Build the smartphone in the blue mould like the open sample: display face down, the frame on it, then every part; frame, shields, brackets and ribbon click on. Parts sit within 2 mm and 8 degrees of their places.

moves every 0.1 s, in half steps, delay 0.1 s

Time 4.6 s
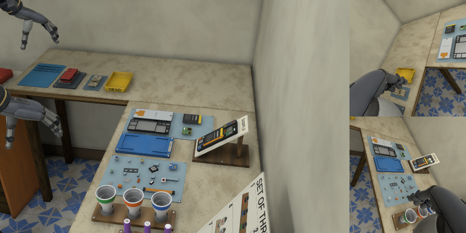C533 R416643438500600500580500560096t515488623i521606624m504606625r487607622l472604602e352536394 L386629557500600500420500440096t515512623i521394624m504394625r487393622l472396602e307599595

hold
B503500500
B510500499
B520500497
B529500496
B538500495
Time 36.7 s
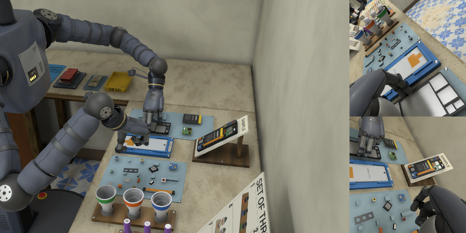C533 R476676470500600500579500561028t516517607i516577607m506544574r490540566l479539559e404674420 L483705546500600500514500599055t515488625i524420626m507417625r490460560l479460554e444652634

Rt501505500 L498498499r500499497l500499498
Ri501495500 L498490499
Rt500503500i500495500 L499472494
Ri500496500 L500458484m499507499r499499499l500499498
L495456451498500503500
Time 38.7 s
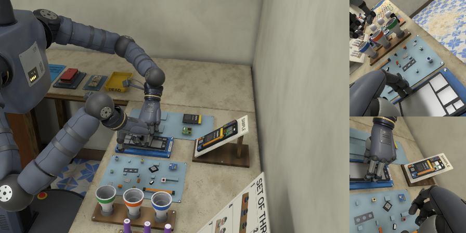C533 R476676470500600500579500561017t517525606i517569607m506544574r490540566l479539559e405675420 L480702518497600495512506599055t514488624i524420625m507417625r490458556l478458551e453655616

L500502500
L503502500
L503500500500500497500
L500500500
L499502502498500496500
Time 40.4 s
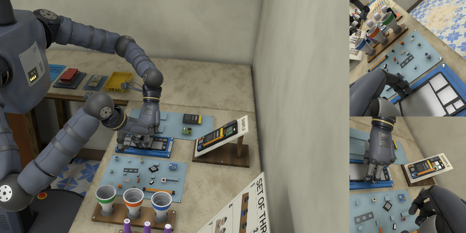C533 R476676470500600500579500561017t517525606i517569607m506544574r490540566l479539559e405675420 L481703518501600499512501599055t515488624i524420625m506417625r490458556l478458551e454655615

L500518500
L499520502
L500524503
L500528503
L500532503
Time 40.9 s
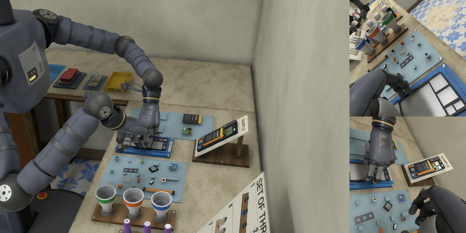C533 R475676470500600500579500561017t517525606i517569607m506544574r490540566l479539559e404675420 L481704518502600499512501599056t514489624i524421625m506418625r490458556l478458551e454655614

L500536503
L500540503
hold
hold
L502530504
L502522504
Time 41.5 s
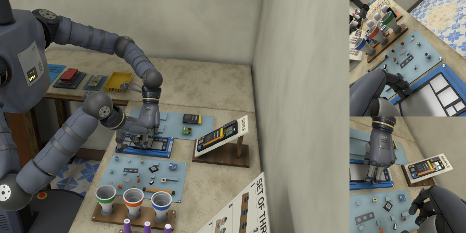C533 R475676471500600500579500561017t517525606i517569607m506544574r490540566l479539559e404675420 L481704518502600498512501599056t514491624i524422624m506419624r490458556l478458551e454655614

L500514503
L500508503r500499500
L500502503t501489500i500501501m500503500r500500502l500501501
L500498503t501498501i500495501m500497501r500502506l501501503
Lt501505500i500492500m500494500r500502505l501502507
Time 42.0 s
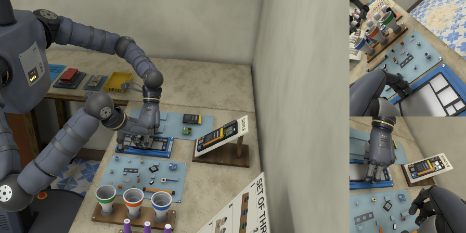C533 R476676470500600500579500561017t517525606i517569607m506544574r490540566l479539559e405675420 L481704518501600499512501599056t514489624i524420625m506417625r490458557l478459551e454655615

Lt500507500i500491500m500494500r500501507l500501505
Lt500508500m500496500
Lt500505500i500498500r500501503l500500502
Lt500501500r500500502
Lt500499500r500500501
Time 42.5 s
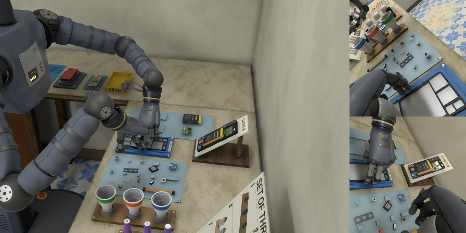C533 R476676470500600500579500561017t517525606i517569607m506544574r490540566l479539559e405675420 L481704518501600500512500599070t515496624i524411625m506412625r490460566l478461558e454655615

Ll500500501
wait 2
L500496500l501500501
L500488503
L505474507
L513464513t500496500i500504500m500504500
L535464533i500505500m500505500e502474517
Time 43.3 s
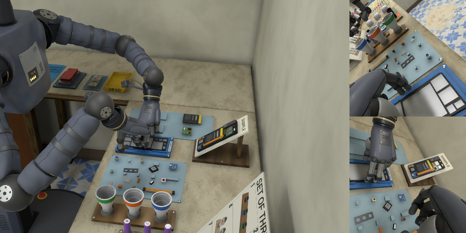C533 R476676470500600500579500561017t517525606i517569607m506544574r490540566l479539559e405675420 L482700519501600499512500599069t515495624i524412625m506412625r490460566l479461560e455653616

L558472556t500496500i500505500m500505500
L574484571t500500499i500501500m500501500
L579494577t500495500i500502500m500502500r500500499l500500499
L582498580t500497500r500501500l500501500
L581500579t500495500i500503500m500503499r500500499
